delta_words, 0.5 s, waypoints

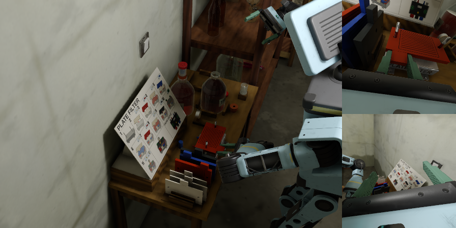R 349 966 1454, -81 7 -59, -56 -43 71, 110. L 230 1463 1234, -86 37 36, 38 -2 93, 35. Base. Camera 1544, 0 71 71, 100 0 0

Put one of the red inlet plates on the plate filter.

R up 1 L left 1 down 27 away 1 tipnear 2 tipright 1 open 15
